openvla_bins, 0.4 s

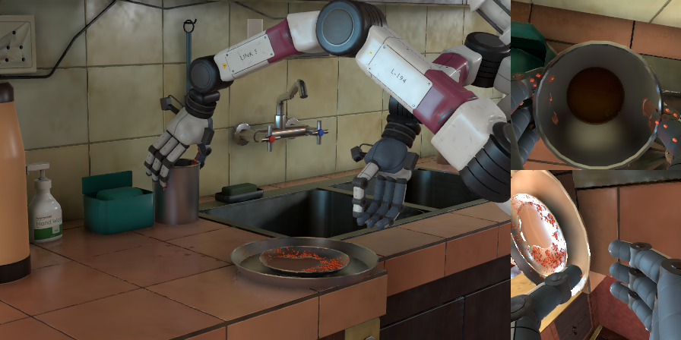R 203 81 1550, -40 89 -21, 61 43 67, 26, tips 0 -23 145, 23 21 147, 0 21 147, -23 21 146. L -164 4 1758, -34 82 46, 67 -12 73, 89, tips 0 56 145, 23 -50 147, 0 -51 147, -23 -47 147. Camera 590, 1 -98 -18

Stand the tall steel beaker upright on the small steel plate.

128 128 128 128 128 128 53 128 128 128 128 128 128 128 128 128 128 128 128 128 128 128 128 128 128 149 128 128 128 128 128 128 128 128 128 128 128 128
